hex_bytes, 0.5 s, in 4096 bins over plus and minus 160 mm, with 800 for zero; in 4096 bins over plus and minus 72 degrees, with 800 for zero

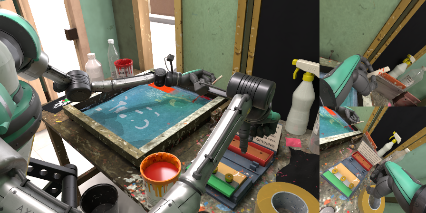R 187 400 481, -1 100 1, 56 0 83, 18, tips 15 23 124, 15 70 126, 6 43 74, -10 40 66, -22 39 59. L 188 455 920, 76 26 -59, -63 9 -77, 4, tips 17 -33 107, 18 -60 109, 7 -45 62, -10 -43 56, -22 -42 51. Base. Camera 597, -3 51 86, 100 7 0

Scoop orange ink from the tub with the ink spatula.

800800800800800800CF180080080080080080080080080080080080080080080093283B764800800800FFF800800800800800800800800800800800800800800800800800800
